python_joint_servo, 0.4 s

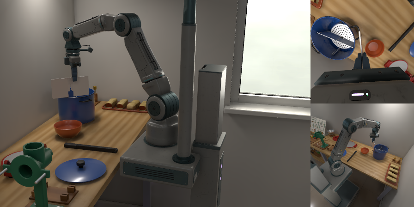R joints 21 26 5 82 -2 72 -59, 581 -163 1117, 0 0 -100, -69 73 0, 2. Torso joints 537. Base. Camera -390 1454 1590, 30 -90 -31, -95 -32 1
arm.servo_j([0.365, 0.460, 0.091, 1.423, -0.043, 1.264, -1.028])
arm.gripper.move(0.002)
torso.move(0.537)
base.move(0.000, 0.000, 0.000)

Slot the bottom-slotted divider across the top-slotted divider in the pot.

arm.servo_j([0.422, 0.652, -0.009, 1.090, 0.000, 1.396, -0.794])
arm.gripper.move(0.000)
